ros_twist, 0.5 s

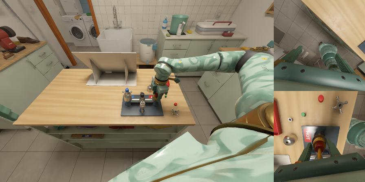R 391 -306 93, 0 1 -100, -97 22 0, 50. L 413 303 281, 0 0 -100, 0 -100 0, 110. Base. Head -27 48. Camera 131 -36 538, 59 -30 -75, -45 -89 0

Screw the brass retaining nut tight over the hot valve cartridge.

right_twist: {linear: {x: 0.000, y: 0.001, z: 0.000}, angular: {x: -0.01, y: -0.01, z: 2.02}}
right_gripper: {position: 0.050}
left_twist: {linear: {x: 0.000, y: 0.000, z: 0.000}, angular: {x: 0.00, y: 0.00, z: 0.00}}
left_gripper: {position: 0.110}
cmd_vel: {linear: {x: 0.000, y: 0.000}, angular: {z: 0.000}}
head: {pan: 0.00, tilt: 0.00}
